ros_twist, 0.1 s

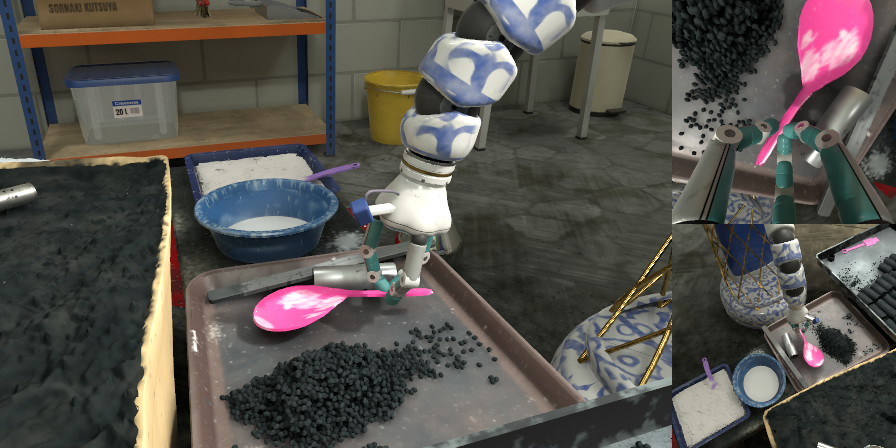R 584 -77 46, 22 -3 -97, -12 -99 0, 3, tips 0 -15 146, 5 4 146, -6 5 144. Camera 839 510 454, -27 -85 -45, -95 30 0

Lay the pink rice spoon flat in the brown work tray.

twist: {linear: {x: 0.000, y: 0.000, z: 0.000}, angular: {x: 0.00, y: 0.00, z: 0.00}}
gripper: {position: 0.001}
thumb: {thumb_x: 0.000, thumb_y: 0.000, thumb_z: 0.000}
index: {index_x: 0.000, index_y: 0.000, index_z: 0.000}
middle: {middle_x: 0.000, middle_y: 0.000, middle_z: 0.000}
